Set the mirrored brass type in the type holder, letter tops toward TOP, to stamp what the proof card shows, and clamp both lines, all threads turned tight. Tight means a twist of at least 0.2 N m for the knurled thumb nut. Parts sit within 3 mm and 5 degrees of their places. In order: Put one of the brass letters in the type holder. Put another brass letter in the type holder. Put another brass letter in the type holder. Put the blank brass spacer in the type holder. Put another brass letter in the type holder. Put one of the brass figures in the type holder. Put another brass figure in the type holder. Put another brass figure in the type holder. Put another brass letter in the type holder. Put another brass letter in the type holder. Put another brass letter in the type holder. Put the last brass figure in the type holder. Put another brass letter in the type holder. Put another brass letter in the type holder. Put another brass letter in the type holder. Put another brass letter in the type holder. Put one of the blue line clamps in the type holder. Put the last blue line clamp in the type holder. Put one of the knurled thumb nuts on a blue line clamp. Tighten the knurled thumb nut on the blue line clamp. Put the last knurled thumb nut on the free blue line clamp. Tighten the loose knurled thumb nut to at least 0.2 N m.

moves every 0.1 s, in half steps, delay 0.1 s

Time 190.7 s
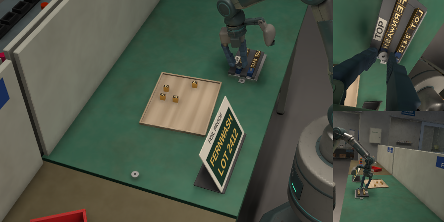C544 R566792610524597498597476492027e603675553

R499506513501388502500
R498508507500414500500
R497506503500444500500
R498502501501472502500
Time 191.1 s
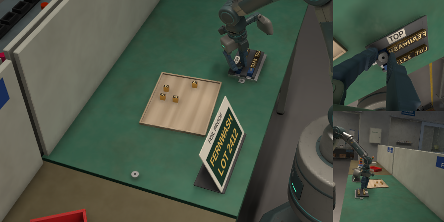C544 R566793612521597512583476551027e604673550

hold
hold
R499498498500502500488
hold
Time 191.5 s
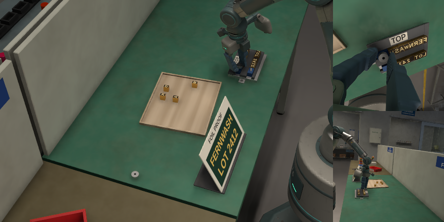C544 R565794612519597513581477555027e604673550

hold
hold
R501498498500502500500
R503500495500518500500
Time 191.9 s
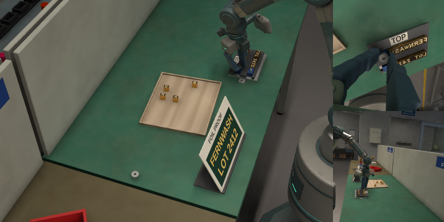C544 R565794612520597512581477553023e604673550

R502500493500540500500
R504500491502574499490
R503500487502604499500
R502500485500620500500
